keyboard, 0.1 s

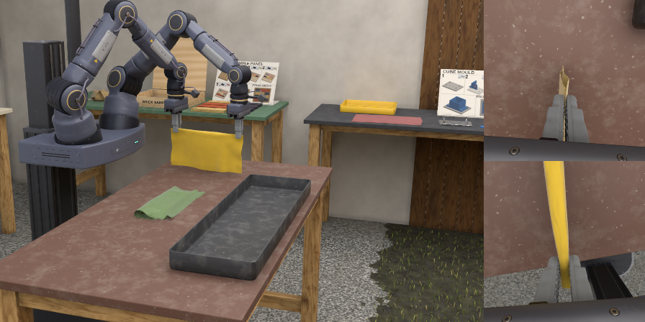R -247 460 2260, 0 100 0, -38 0 -92, 11. L -6 460 2160, 0 100 -1, -38 -1 -93, 2. Base. Camera 618, 0 25 97, 100 -1 0

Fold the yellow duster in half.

R> a3 f14 s9 i1 x6 L> a4 f13 s8 x2
